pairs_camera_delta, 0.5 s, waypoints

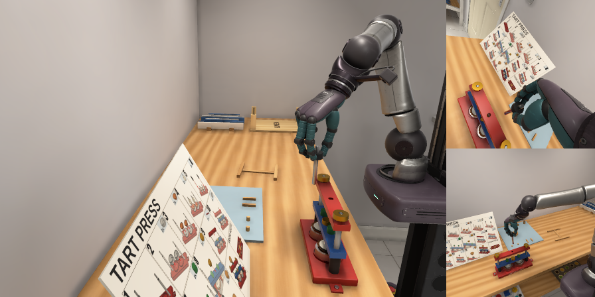R 205 8 740, 0 95 32, -90 14 -40, 19, tips 15 28 124, 25 62 126, 7 62 125, -10 42 56, -22 42 51. Base. Camera 488, 0 -95 -32

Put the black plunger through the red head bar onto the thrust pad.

position x=+33 y=+23 z=-20 rotation rx=-0.4 ry=-3.9 rz=-1.5 grip=-15 thumb thumb_x=+2 thumb_y=+21 thumb_z=-7 index index_x=-2 index_y=-11 index_z=-4 middle middle_x=-1 middle_y=-11 middle_z=-4 ring ring_x=+0 ring_y=+0 ring_z=+0 little little_x=+0 little_y=+0 little_z=+0 | base forward=+0 left=+0 turn_left=+0.0
